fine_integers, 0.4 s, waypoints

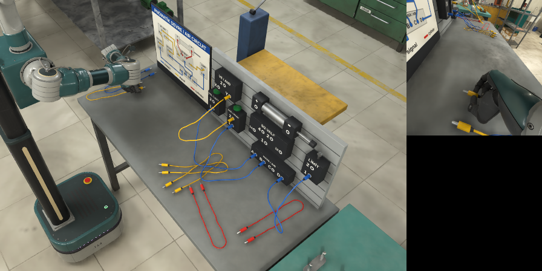R 501 25 12, 41 -14 -90, -33 -94 -1, 0, tips 18 36 106, 18 57 107, 6 44 64, -9 41 58, -22 41 52. Base. Camera -134 -1315 1277, 41 53 -74, 79 -61 0
50132,2502,1242,29563,-5131,6823,0,1802,3636,10554,1848,5704,10735,626,4405,6394,-947,4074,5777,-2150,4104,5199,0,0,0

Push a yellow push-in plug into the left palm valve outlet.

50825,-4204,5136,29944,-4375,6843,42,2013,5122,9665,2207,4143,9738,624,4454,6285,-1047,4185,5647,-2153,4212,5079,-3,9,1
